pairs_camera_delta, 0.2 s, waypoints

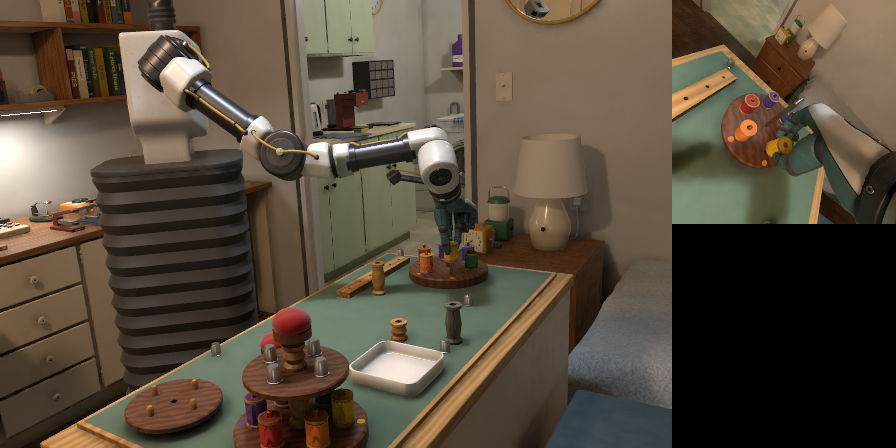R 248 47 1337, 8 97 24, 45 -25 86, 22, tips 15 29 124, 24 64 125, 7 67 125, -10 43 56, -22 41 51. Base. Camera 479, -7 -97 -24

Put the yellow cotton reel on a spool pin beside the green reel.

position x=+2 y=+24 z=+6 grip=-15 thumb thumb_x=+1 thumb_y=+10 thumb_z=-3 index index_x=-1 index_y=-5 index_z=-2 middle middle_x=+0 middle_y=-5 middle_z=-2 ring ring_x=+0 ring_y=-1 ring_z=+0 little little_x=+0 little_y=+0 little_z=+1 | base forward=+0 left=+0 turn_left=+0.0
